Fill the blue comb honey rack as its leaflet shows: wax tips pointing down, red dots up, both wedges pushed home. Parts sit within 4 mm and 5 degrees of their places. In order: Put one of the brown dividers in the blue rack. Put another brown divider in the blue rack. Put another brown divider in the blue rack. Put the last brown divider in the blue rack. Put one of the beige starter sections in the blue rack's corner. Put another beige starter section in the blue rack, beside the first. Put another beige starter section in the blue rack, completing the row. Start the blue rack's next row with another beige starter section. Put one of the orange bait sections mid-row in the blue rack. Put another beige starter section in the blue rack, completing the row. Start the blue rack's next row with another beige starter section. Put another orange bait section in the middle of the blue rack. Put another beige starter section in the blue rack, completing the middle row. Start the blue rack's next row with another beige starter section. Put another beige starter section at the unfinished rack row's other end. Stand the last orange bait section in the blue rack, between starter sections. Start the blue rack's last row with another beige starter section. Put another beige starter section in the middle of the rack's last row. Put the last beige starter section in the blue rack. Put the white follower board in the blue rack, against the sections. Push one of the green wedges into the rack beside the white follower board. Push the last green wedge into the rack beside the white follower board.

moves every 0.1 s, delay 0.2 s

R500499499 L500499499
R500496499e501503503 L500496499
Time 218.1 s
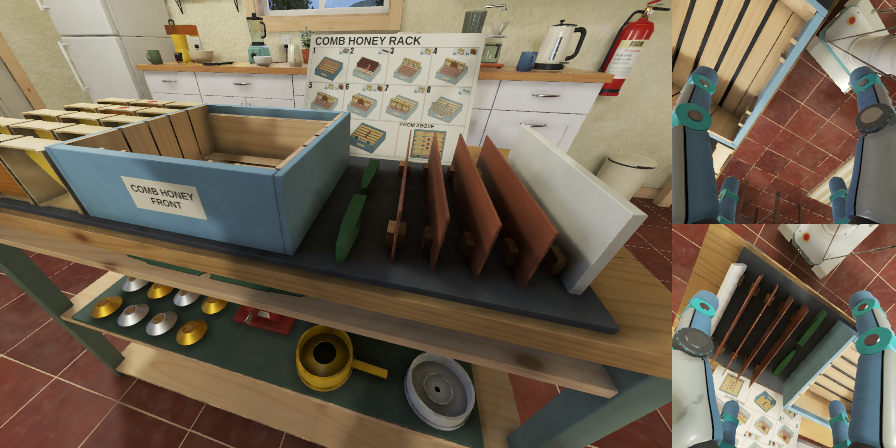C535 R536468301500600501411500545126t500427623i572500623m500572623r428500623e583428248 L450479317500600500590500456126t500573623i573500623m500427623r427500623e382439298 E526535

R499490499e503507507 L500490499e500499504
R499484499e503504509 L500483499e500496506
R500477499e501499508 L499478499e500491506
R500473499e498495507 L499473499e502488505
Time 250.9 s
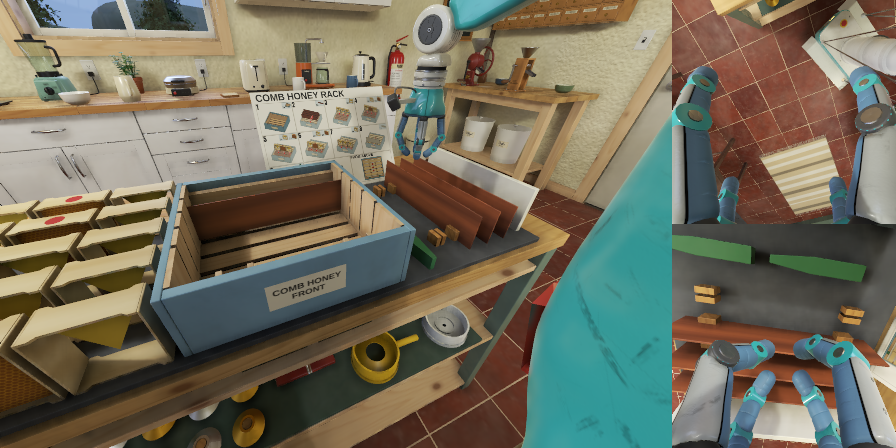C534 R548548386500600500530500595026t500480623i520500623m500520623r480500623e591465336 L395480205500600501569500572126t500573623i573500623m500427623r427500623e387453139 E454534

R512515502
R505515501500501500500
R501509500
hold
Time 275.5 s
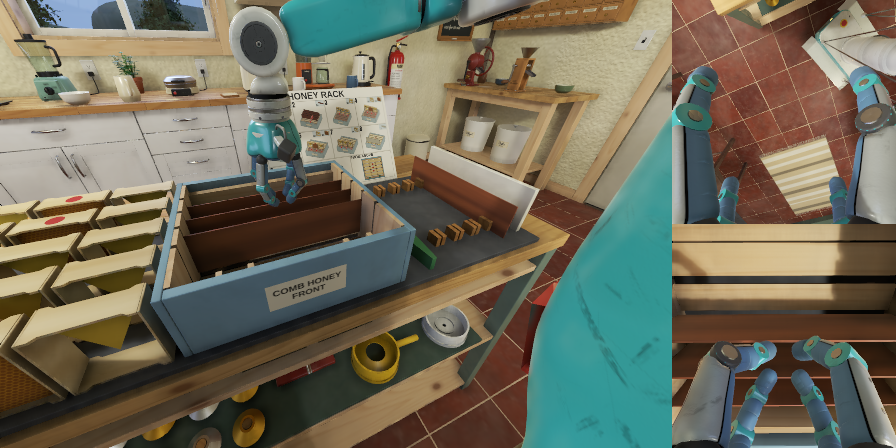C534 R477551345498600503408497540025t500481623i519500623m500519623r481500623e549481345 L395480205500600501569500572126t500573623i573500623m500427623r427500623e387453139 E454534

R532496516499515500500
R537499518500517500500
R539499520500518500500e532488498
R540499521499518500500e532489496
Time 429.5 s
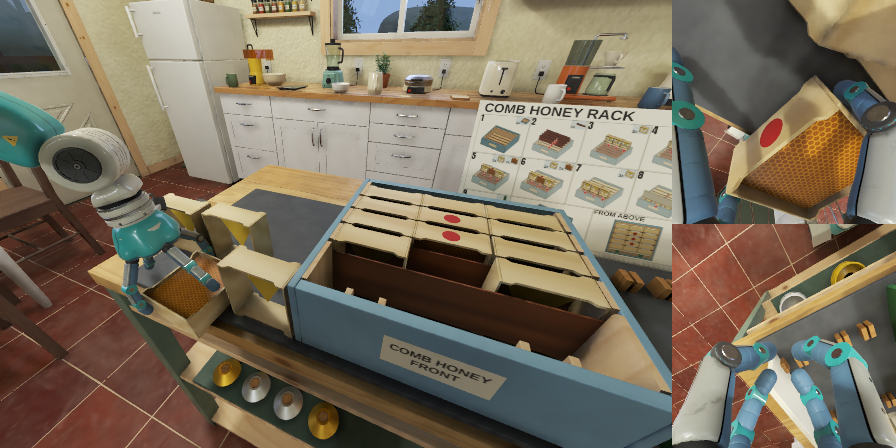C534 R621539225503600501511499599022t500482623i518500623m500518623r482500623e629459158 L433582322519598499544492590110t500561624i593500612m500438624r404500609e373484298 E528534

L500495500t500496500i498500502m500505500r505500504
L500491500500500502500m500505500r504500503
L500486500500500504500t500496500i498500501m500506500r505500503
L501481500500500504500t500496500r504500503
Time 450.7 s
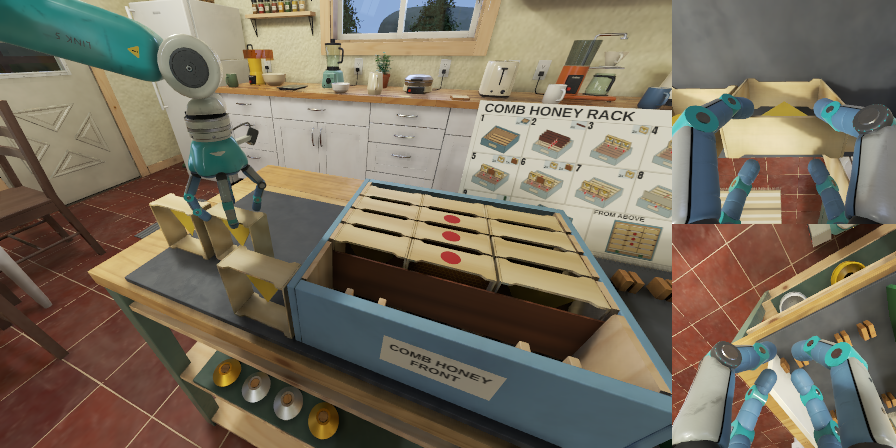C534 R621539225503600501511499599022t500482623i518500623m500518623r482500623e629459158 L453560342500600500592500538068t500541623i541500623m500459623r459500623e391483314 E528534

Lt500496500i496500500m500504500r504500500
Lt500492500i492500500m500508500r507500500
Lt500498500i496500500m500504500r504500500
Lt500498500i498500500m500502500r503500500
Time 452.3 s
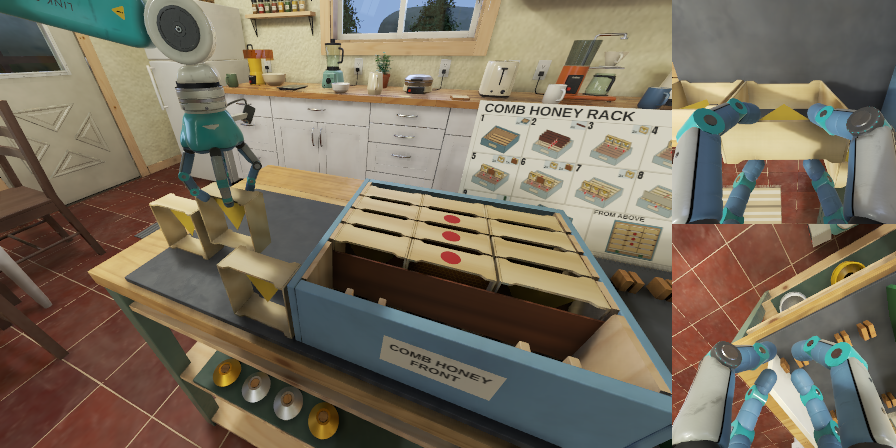C534 R621539225503600501511499599022t500482623i518500623m500518623r482500623e629459158 L454545342500600500592500538056t500535623i535500623m500466623r466500623e389474313 E528534

L529465482
L537476477
L542485474
L543493473e537503518
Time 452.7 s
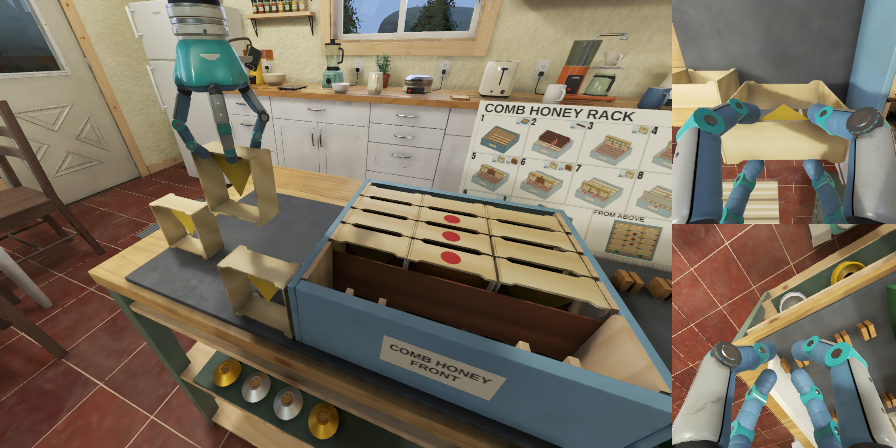C534 R621539225503600501511499599022t500482623i518500623m500518623r482500623e630459158 L465528335500600500592500539056t500535623i535500623m500466623r466500623e397471318 E528534

L543497472e542504516
L543498472500499500500e543508514
L543499472
L543499472
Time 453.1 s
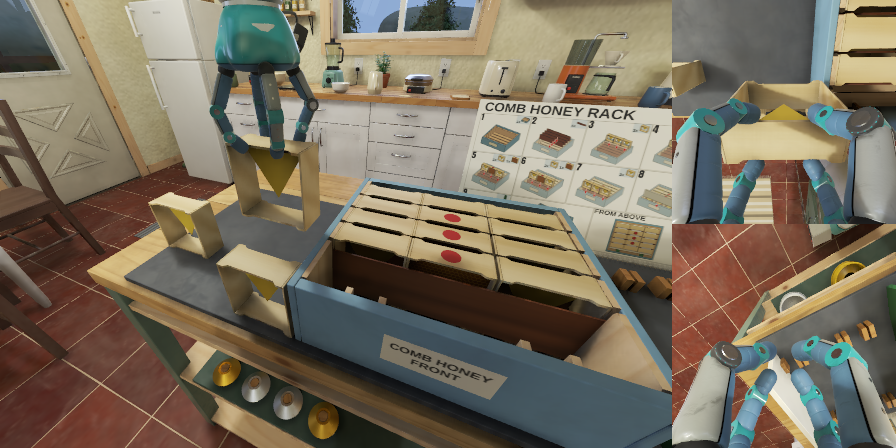C534 R621539225503600501511499599022t500482623i518500623m500518623r482500623e629459158 L484525323500600500592500539056t500535623i535500623m500466623r466500623e414473325 E528534

L542499473
L535500478
L526503483
L515507489
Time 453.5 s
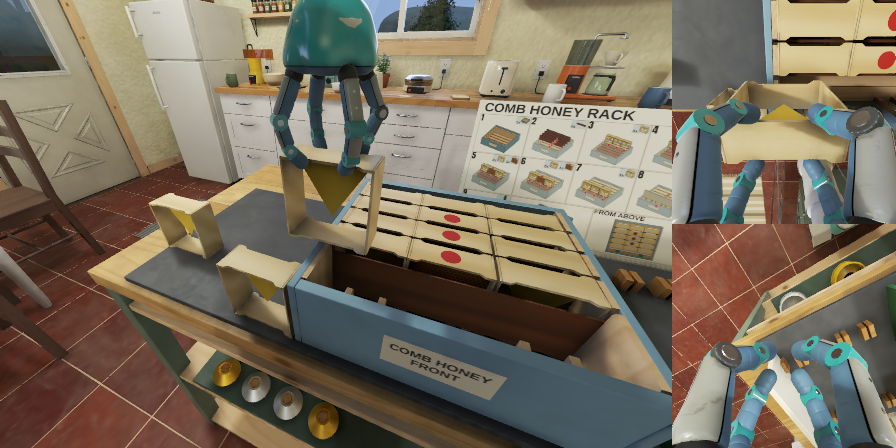C534 R621539225503600501511499599022t500482623i518500623m500518623r482500623e629459158 L503525311500600500592500539056t500535623i535500623m500466623r466500623e434476327 E528534

L507510495
L502506498
L500501499
hold
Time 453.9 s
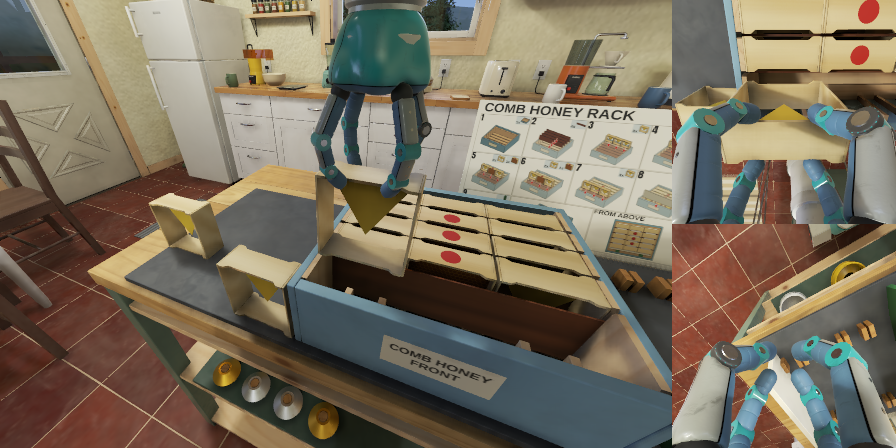C534 R621539225503600501511499599022t500482623i518500623m500518623r482500623e629459158 L509529308500600500592500539056t500535623i535500623m500466623r466500623e440479327 E528534

hold
L499499499500499499500
L499500499
L499504499
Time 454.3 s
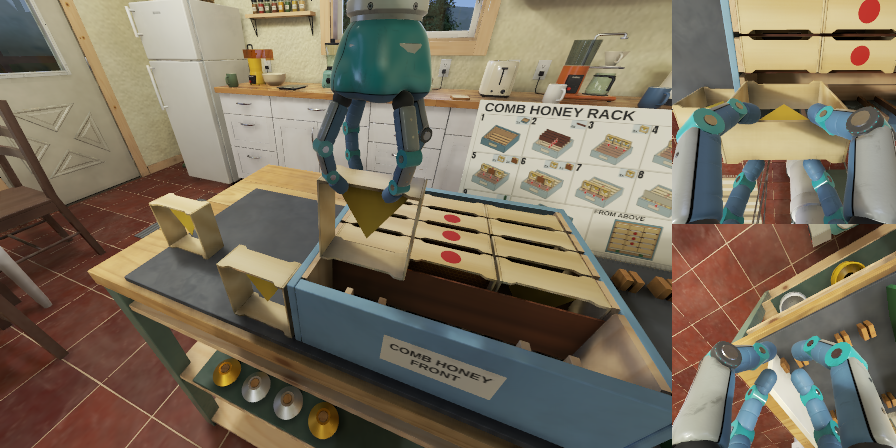C534 R621539225503600501511499599022t500482623i518500623m500518623r482500623e629459158 L509529308500600500592500539056t500535623i535500623m500466623r466500623e439479327 E528534

L499508499
L499510500
L498512500
L497516500
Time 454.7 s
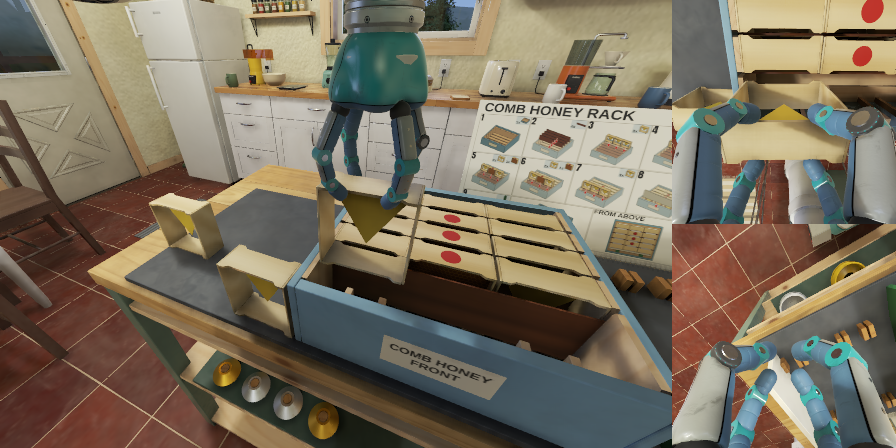C534 R621539225503600501511499599022t500482623i518500623m500518623r482500623e629459158 L509532308501600500592499540056t500535623i535500623m500466623r466500623e439481327 E528534

L498520500
L499529500
L500537500
L499538499
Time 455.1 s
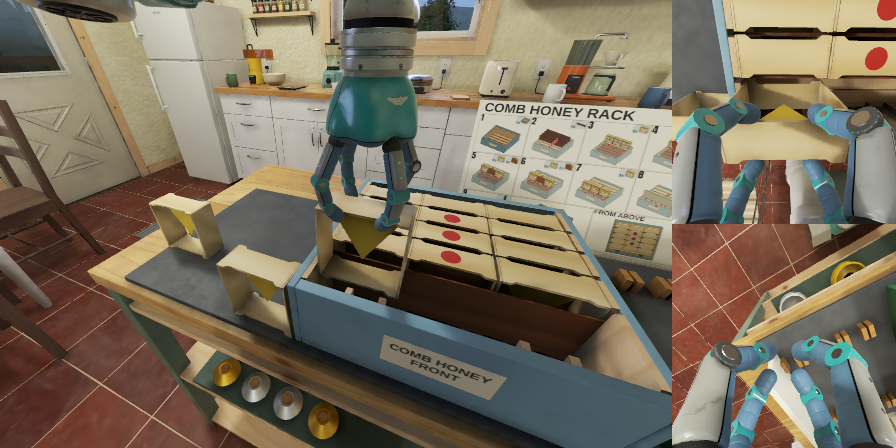C534 R621539225503600501511499599022t500482623i518500623m500518623r482500623e629459158 L508541308501600500592499540056t500535623i535500623m500466623r466500623e438486326 E528534

L499532499
L500521499
L500511499i498501500m500501500r502501500
L500504500t500499500i499500500r501500500
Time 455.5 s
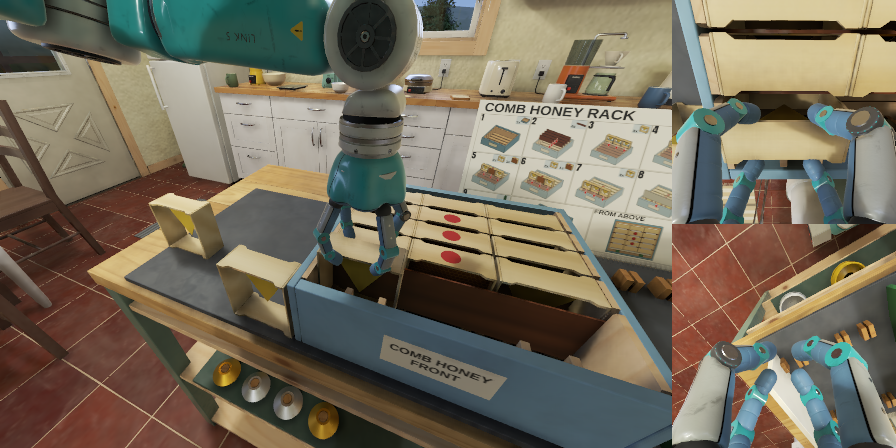C534 R621539225503600501511499599022t500482623i518500623m500518623r482500623e629459158 L508557308500600500592500540056t500535623i535500623m500466623r466500623e438494324 E528534

Lt500501500i501500500m500499500r499500500
Lt500502500i502500500m500498500r498500500
Lt500502500
hold
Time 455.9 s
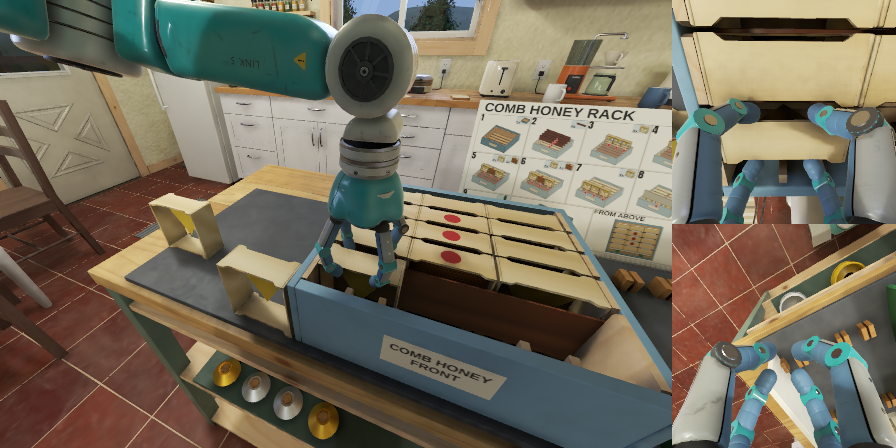C534 R621539225503600501511499599022t500482623i518500623m500518623r482500623e629459158 L508559308501600500592499540057t500535623i535500623m500465623r465500623e438495324 E528534

hold
Lr499500500
hold
hold
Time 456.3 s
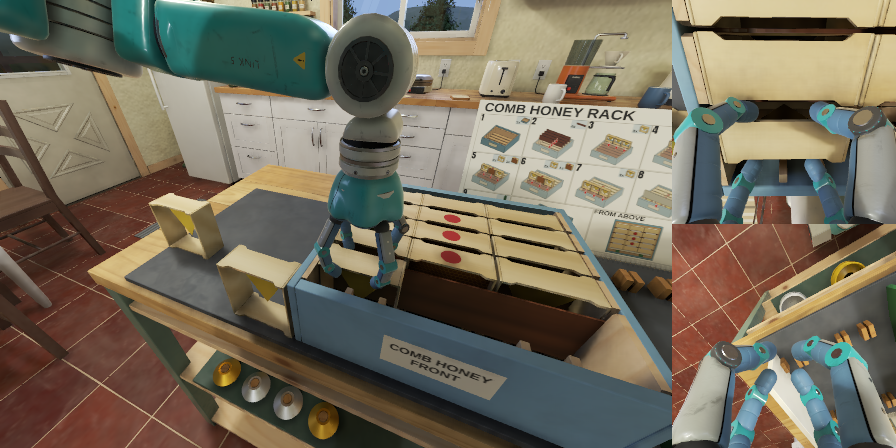C534 R621539225503600501511499599022t500482623i518500623m500518623r482500623e629459158 L508559308501600500592499540060t500537623i537500623m500464623r464500623e438495324 E528534

L499490499t500504500i504500500m500495500r496500500
L498482500r496500500
L489475506i504500500m500496500
L477472512
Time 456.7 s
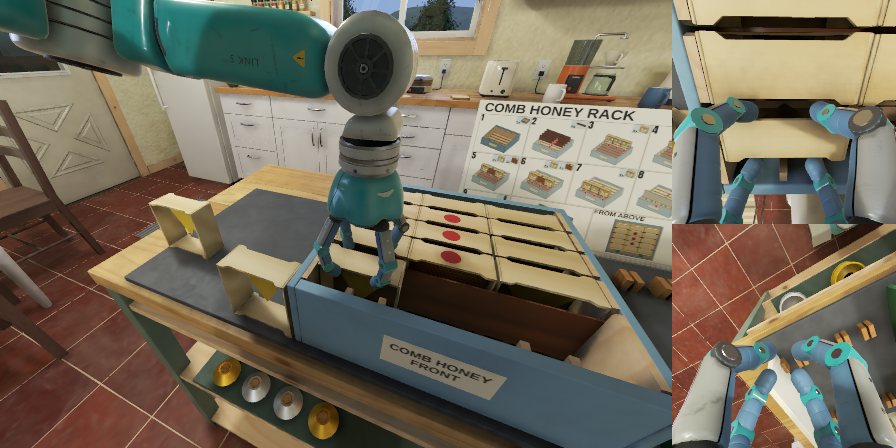C534 R621539225503600501511499599022t500482623i518500623m500518623r482500623e629459158 L508556308501600500592499540063t500538623i538500623m500462623r462500623e437493325 E528534

L465481518
L457493521r499500500
L454499522
L453499523
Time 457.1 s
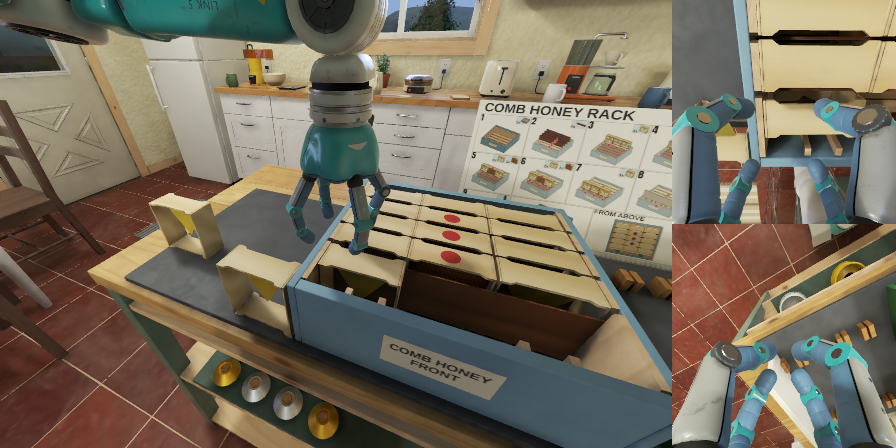C534 R621539225503600501511499599022t500482623i518500623m500518623r482500623e629459158 L496547314501600500592499540068t500541623i541500623m500459623r460500623e422486325 E528534

L453499524
L454499523
L454499523e462483484
L454500523e466483483
